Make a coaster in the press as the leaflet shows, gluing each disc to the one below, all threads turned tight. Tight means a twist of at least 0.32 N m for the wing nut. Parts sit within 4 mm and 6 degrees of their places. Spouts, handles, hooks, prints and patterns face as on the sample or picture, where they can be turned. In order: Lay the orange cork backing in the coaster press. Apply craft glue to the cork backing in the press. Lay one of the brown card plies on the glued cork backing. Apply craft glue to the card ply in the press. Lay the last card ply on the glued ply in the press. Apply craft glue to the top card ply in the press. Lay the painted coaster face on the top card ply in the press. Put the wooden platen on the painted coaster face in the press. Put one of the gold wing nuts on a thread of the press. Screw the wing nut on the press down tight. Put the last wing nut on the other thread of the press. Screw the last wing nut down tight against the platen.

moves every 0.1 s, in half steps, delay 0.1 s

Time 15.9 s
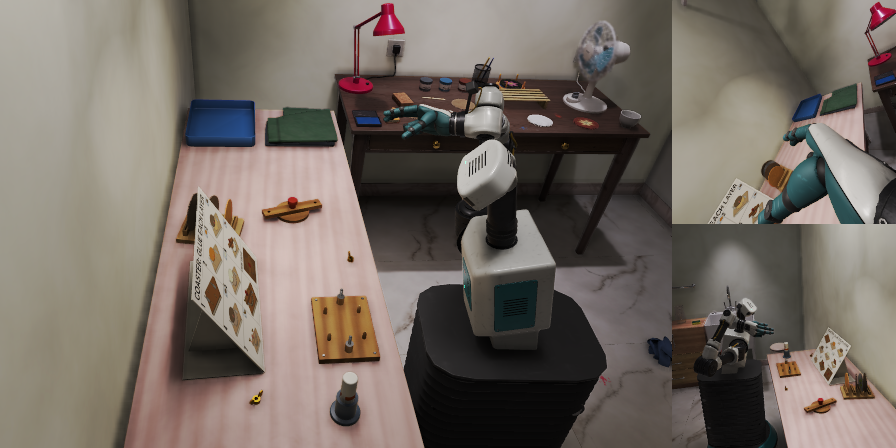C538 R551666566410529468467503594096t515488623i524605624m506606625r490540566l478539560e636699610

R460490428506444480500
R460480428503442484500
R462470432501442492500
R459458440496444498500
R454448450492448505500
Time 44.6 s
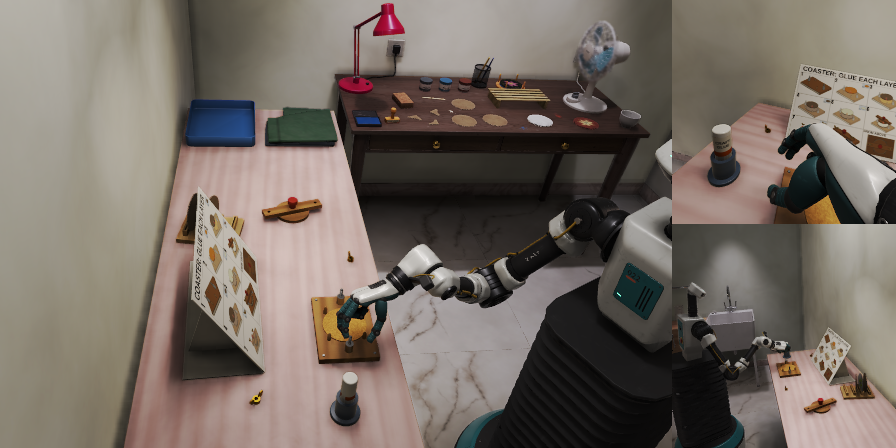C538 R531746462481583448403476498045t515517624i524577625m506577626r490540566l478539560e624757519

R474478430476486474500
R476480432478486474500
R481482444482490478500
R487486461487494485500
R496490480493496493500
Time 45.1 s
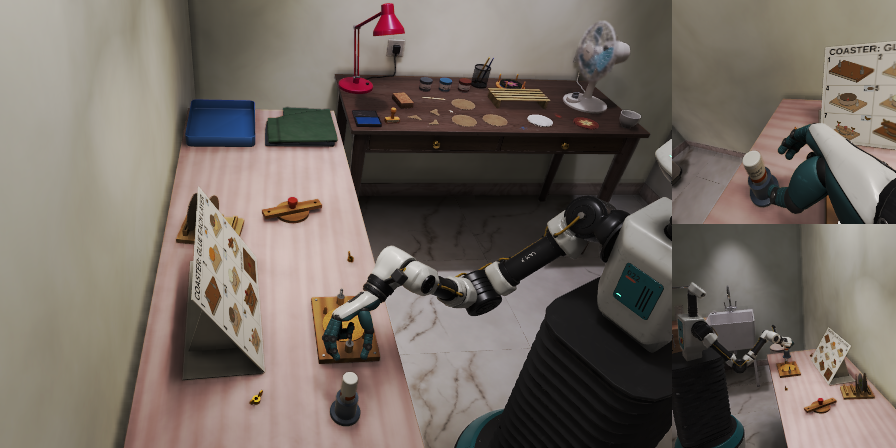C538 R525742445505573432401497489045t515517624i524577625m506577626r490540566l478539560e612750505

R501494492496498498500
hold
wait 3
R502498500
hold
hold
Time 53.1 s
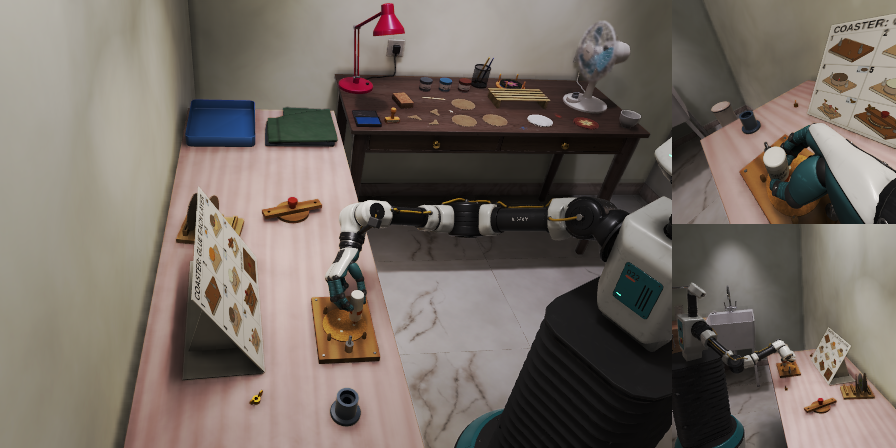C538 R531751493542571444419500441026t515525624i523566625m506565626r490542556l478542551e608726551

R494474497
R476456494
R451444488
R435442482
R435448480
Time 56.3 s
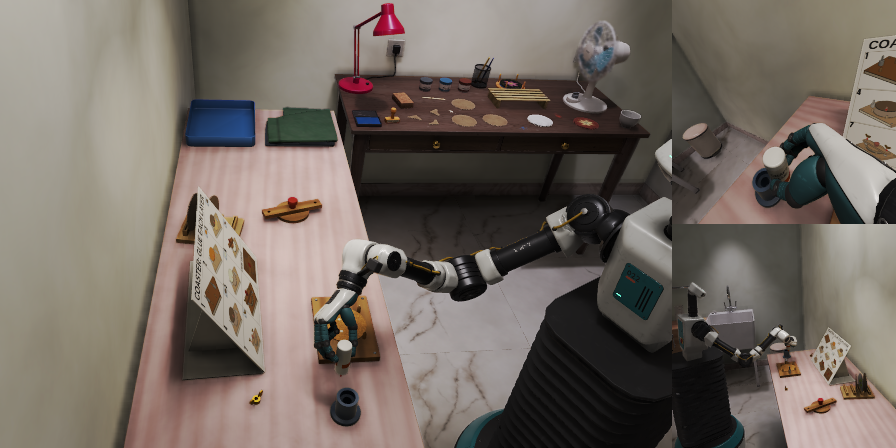C538 R521741444527571435407501462026t515525624i524566626m506565626r490543556l478542551e601739507

R505498492
hold
hold
hold
R507496493
R510496483
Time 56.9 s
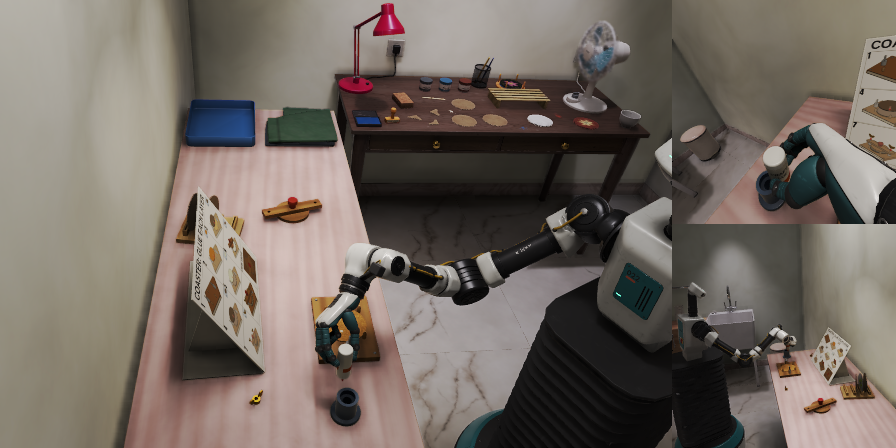C538 R522741442526571434407500463025t515525624i524566626m506565626r490543556l478542551e602741505

R513496471
R513496463
R514496459500500502500
R513500463
R510512475
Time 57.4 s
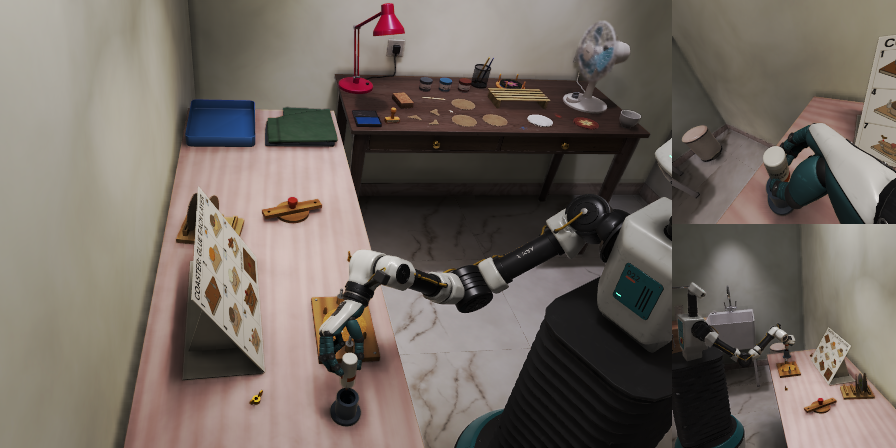C538 R524741435526571434407500463025t515525624i524566626m506565626r490543556l478542551e604742499

R507526487
R502534496
R502532498
R502526500
R504520500
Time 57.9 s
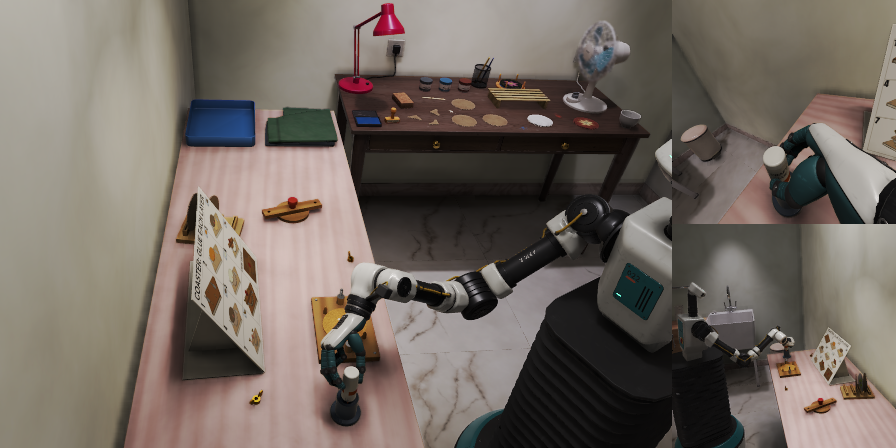C538 R525748432526571434407500463025t515525624i524566626m506565626r490543556l478542551e606744497

R504512498
R504506498t501510498i499495499m500495498
Rt500503499i500498499m500498499
Rt500499500i500501500m500501500
Rt500497500i500503500m500503500
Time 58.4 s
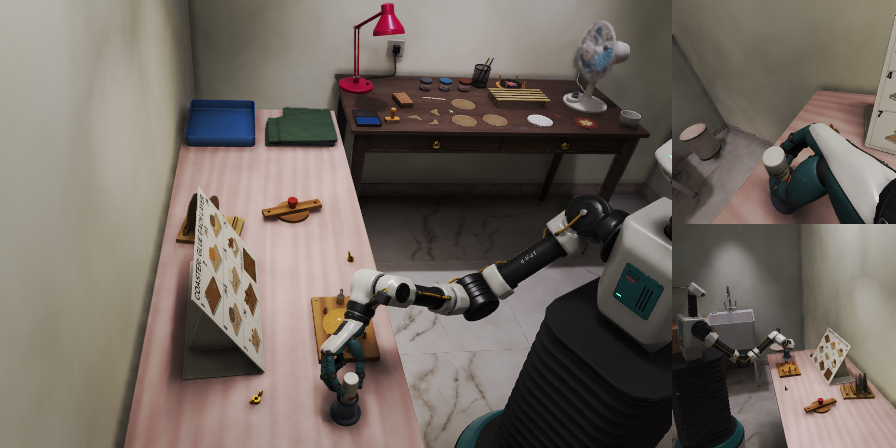C538 R525752432526571434407500463026t515525624i524567626m506566626r490543556l478542551e607746497

Rt500495500i500505500m500505500
Rt500490500i500511499m500513499r500498504l500499504
Rt500494500i500508499m500510499r500499504l500499503
Rt500497500i500505500m500506500r500498507l501498506
Rl501500503
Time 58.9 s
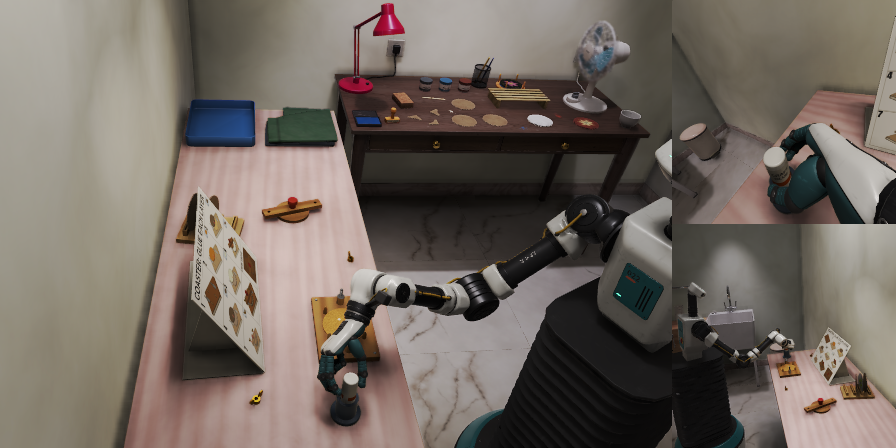C538 R525752432526571434407500463045t515516624i524576625m506577625r490541559l478541553e607746497

Rt500501500m500499500r500500504l500500503
Rr500500502l500500502
Rr500500502
Rr500500502
Rr500500502l501500501
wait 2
R500492504l500499501
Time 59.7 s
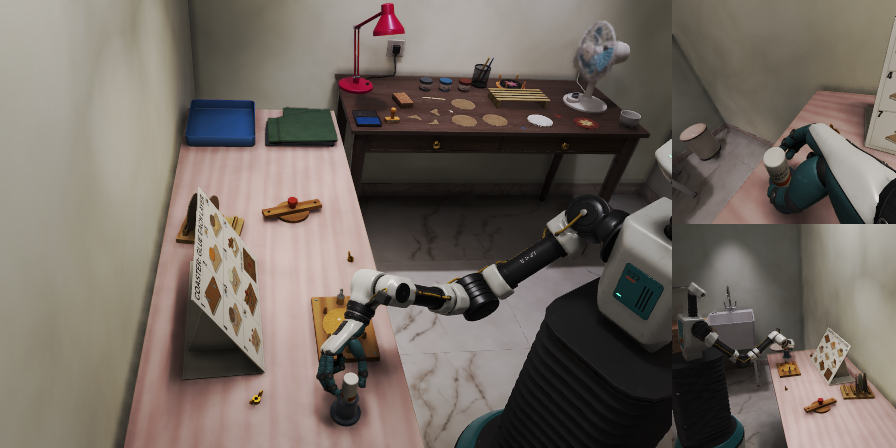C538 R525752432526571434407500463045t515517624i524577626m506577625r490541566l479540559e607746497

R497484512
R494470524
R491460537t500506500i500494500m500494500
R491454553498504500500t500512500i500487500m500488500
R494458568498508502500i500487500m500488500
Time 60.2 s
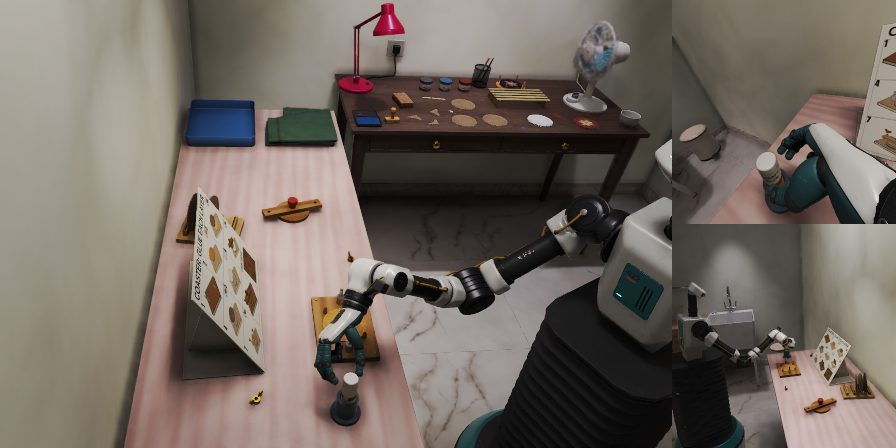C538 R523746437526571434407500463040t515519624i524574626m506574625r490541566l478539560e605744500

R505466585496512502500t500510500m500489500
R516472596496514502500t500503500i499494500m500495500
R527474603496516502500t500503500m500496500
R535474601498518500500t500503500
R538476596500516498500t500502499i500498499m500498499
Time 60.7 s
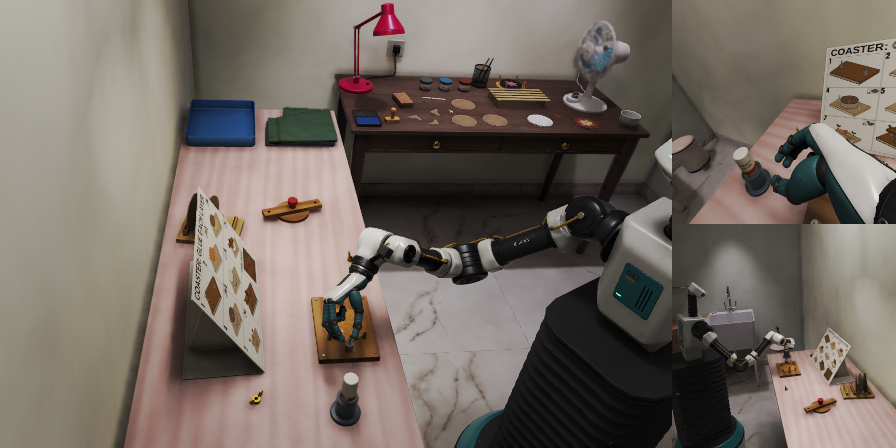C538 R525739459517569430403497474016t515530624i523561626m506561625r490541566l478539560e607742525

R537478583504514496500t501507498i500496498m500496498r500500498l501501498
R529482563504510496500t500501500i500501500m500501500r500499500l501500500
R521486538i500502501m500501501
R511492517r500500501l500500501
hold
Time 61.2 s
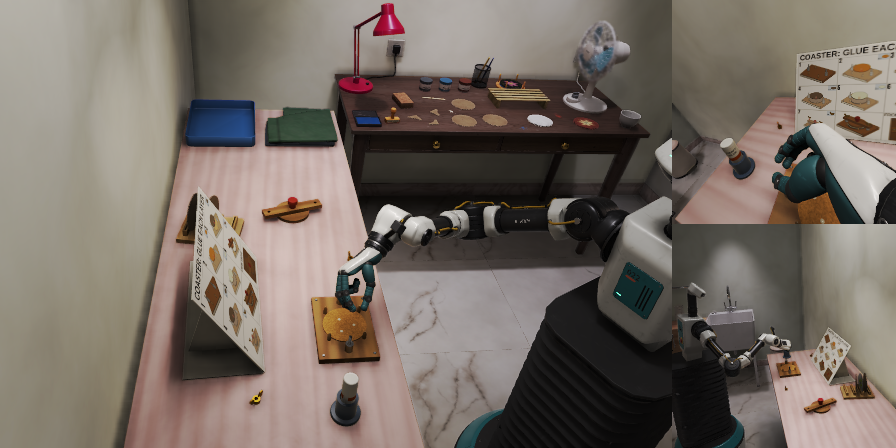C538 R531735475512571430401500483012t515533624i523561626m506560625r490540566l479539559e614729554

hold
hold
hold
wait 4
B500498500
B501493500
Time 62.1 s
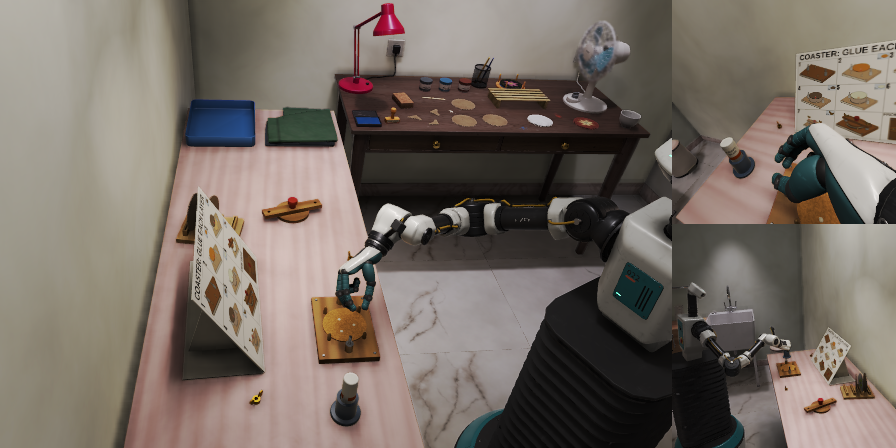C538 R531735475512570430401500483013t515533624i523561626m506561625r490540566l479539559e615728556

B502486500
B503478499
B503471499
R500498504 B504464499
B505458499
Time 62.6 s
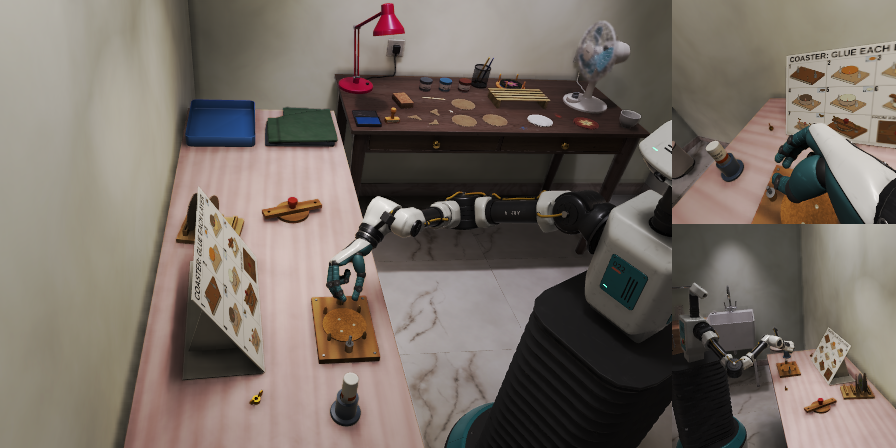C538 R524735484512570430401500483013t515533624i523561626m506561625r490540566l479539559e609727563

B506453498
B506449498
B507446498
B507443499
B507442499
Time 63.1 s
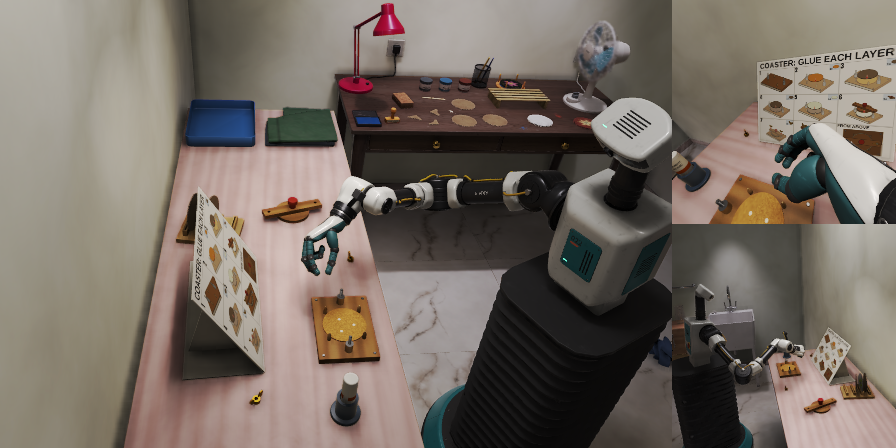C538 R508735507511570430401500484013t515533624i523561626m506561625r490540566l479539559e594727584

B507441498
B507442498
B507443498
B506445498
B506450498
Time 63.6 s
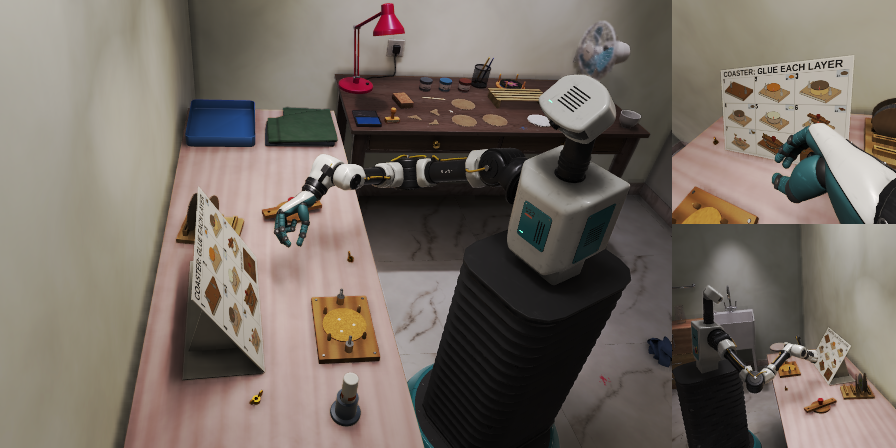C538 R489735532511570430401500484013t515533624i523561626m506561625r490540566l479539559e575727609

B506454499
B505459499
B504465499
B503471499
B503478499
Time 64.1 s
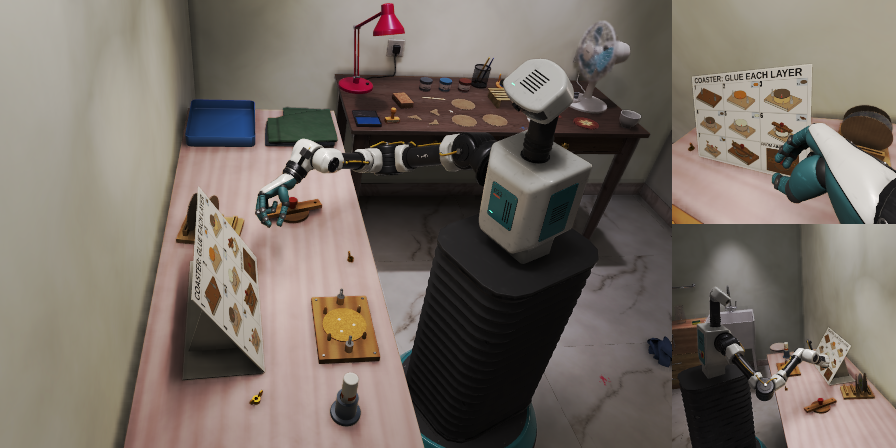C538 R475735551511570430401500485013t515533624i523561626m506561625r490540566l479539559e562728629

B502486500
B501494500
hold
hold
R493500507498502500500
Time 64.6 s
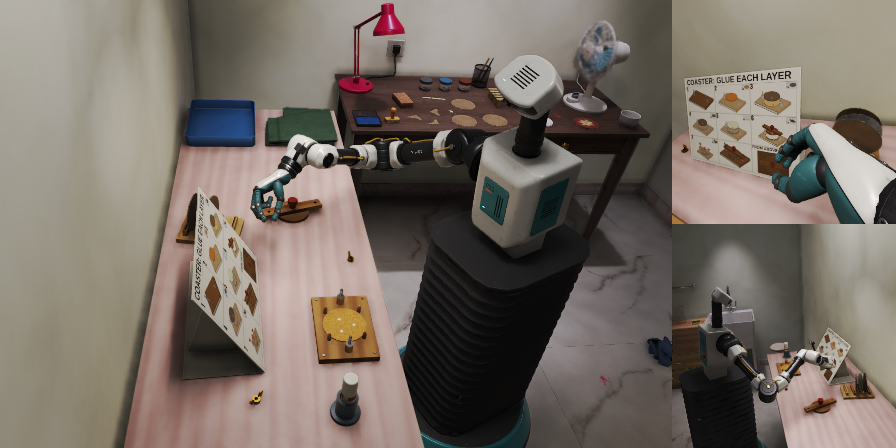C538 R472735555510570430401500485013t515533624i523561626m506561625r490540566l479539559e558728634

R480508518494502497500
R461518535488504497500
R446522550482508496500
R440522567480510496500
R443516581480512496500
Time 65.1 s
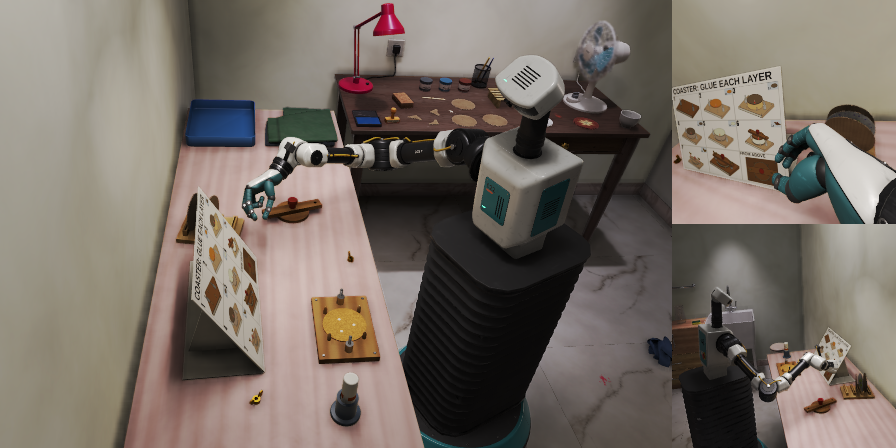C538 R464739562510564423401501489013t515533624i523561626m506561625r490540566l479539559e557727634

R450508592482514498500
R458502597482516498500
R465498601484518501500
R467498600484520501500
R468502596484522503500
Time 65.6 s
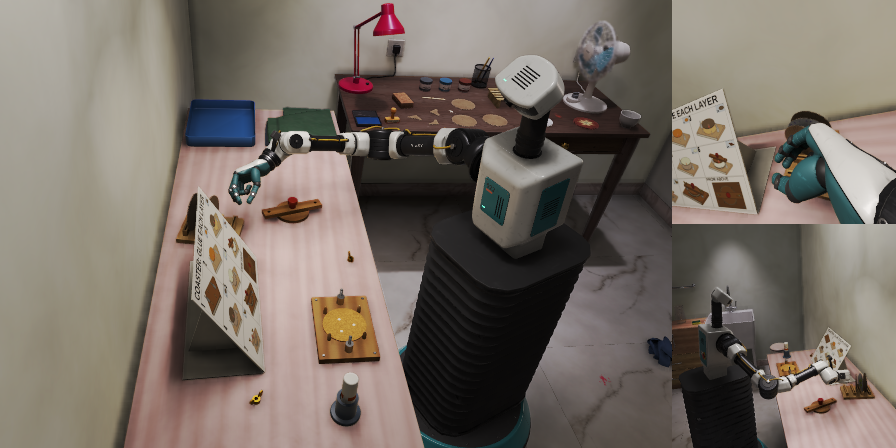C538 R451741584501551414400502501013t515533624i523561626m506561625r490540566l479539559e556719638

R464510587481524506500
R460522571479526508500
R457530555479528510500
R455534534479528508500
R458534524481526508500
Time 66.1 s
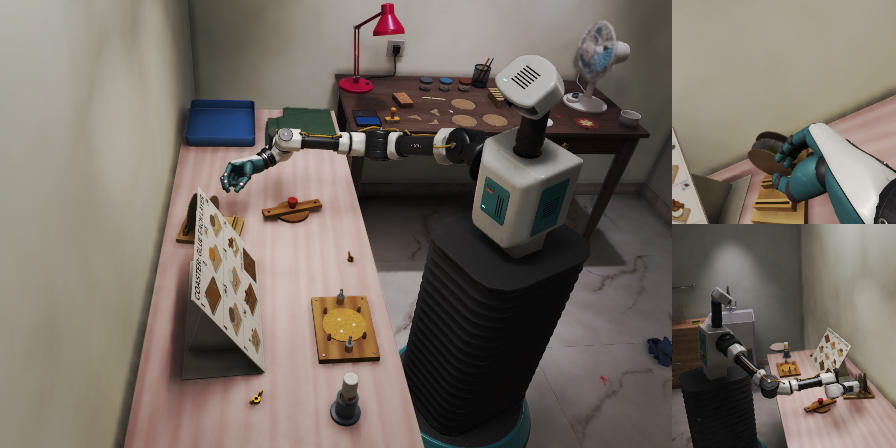C538 R439745603479535409402498521013t515533624i523561626m506561625r490540566l479539559e554719637

R469528511487520507500
R482516504492514503500
R492504501
hold
hold
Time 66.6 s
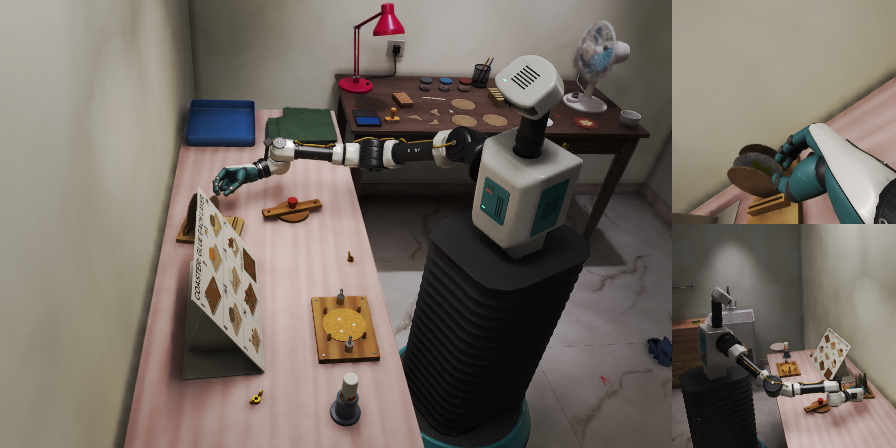C538 R432750605467525409406498534013t515533624i523561626m506561625r490540566l479539559e550724629

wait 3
R506494499
R506492499
hold
R504494498
hold
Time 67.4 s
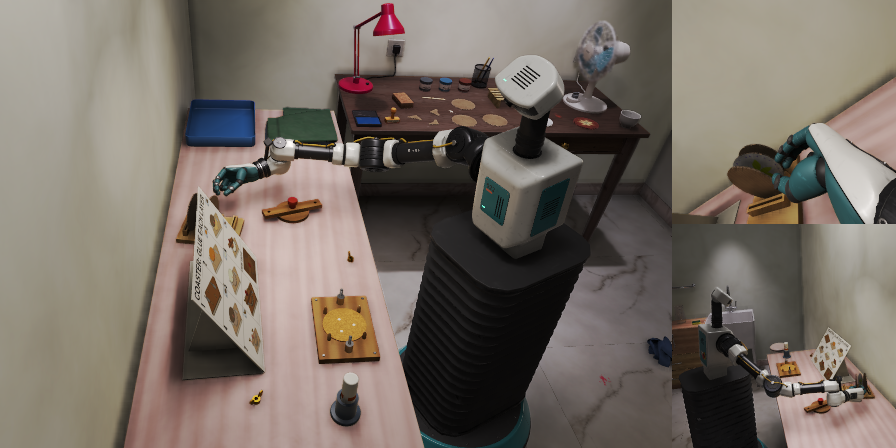C538 R432750605467526409406498534013t515533624i523561626m506561625r490540566l479539559e550724629

hold
R504496494
R503496488500500502500
R502498478
R500498472
R501500470
R499500470
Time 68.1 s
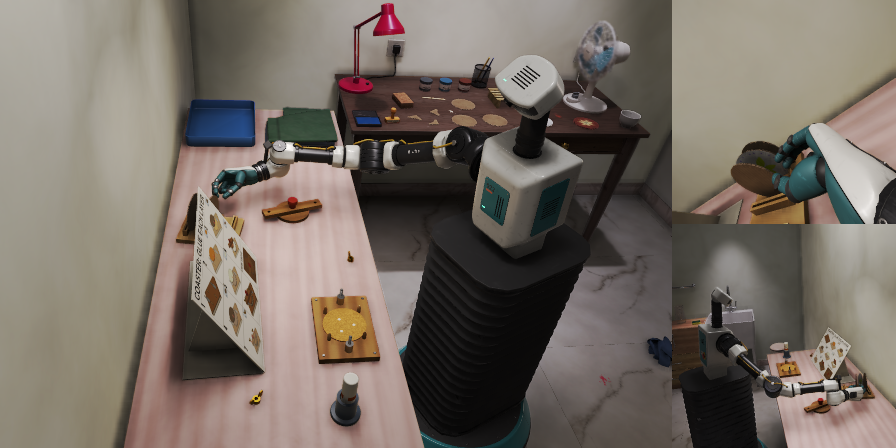C538 R432751601467525409406497534013t515533624i523561626m506561625r490540566l479539559e550726628

R498500472
R498500474t500505500i500494500m500495500
R500500480
R499498486i500493499m500495500
R501496492t500504500i500493499m500494500
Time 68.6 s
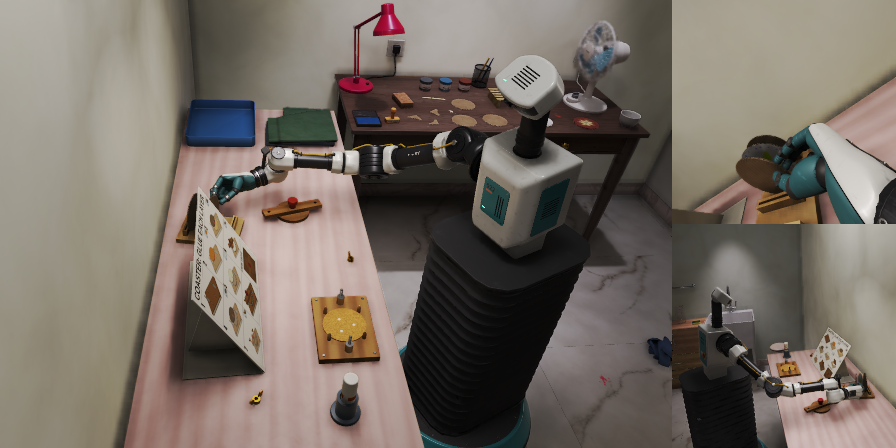C538 R431752596467525409406497534005t515537624i524556626m506556626r490540566l479539559e550729625

Rt500504500m500495500
Rt500501500i500497500m500498500
Rt501516494i498494497m499493496r500500499l500500499
Rt504532484i496486493m498486491r500500497l501500497
Rt506542474i495480489m498480487
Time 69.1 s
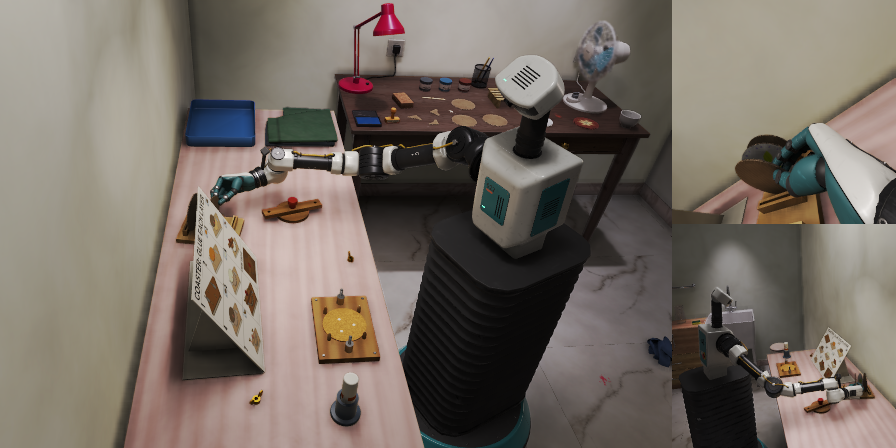C538 R431752595467525409406497534000t515539624i524552625m506553625r490540566l478539559e550729624

Rt506540475i495480489m497481487r500500497
R504490498t506541475i495478489m495480487r500500497l501500498
R504484498m497479487l501500498
R504472498t506540475r500500497l500500498
R504456498i495478488r500500497l500500498
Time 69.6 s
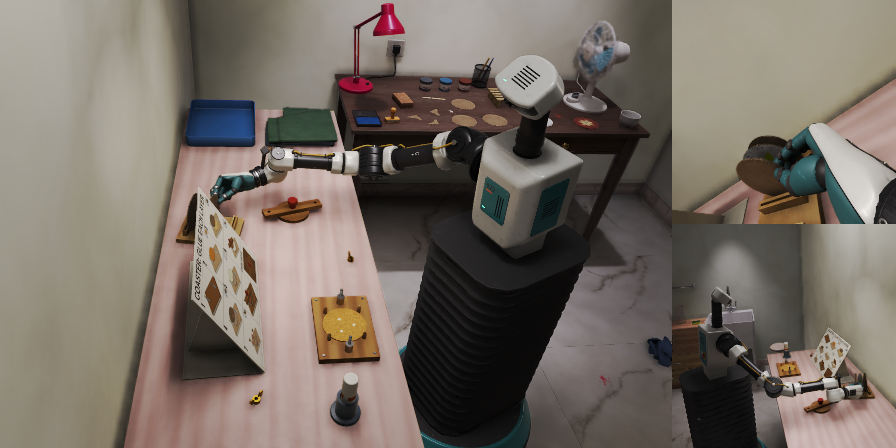C538 R431751595467525409406497534000t515541624i523552625m507552625r490540561l479539555e550729624

R504436498
R504420498r500501497l500501498
R504408498
R504402498
R504400498504498500500r500501499l500501499
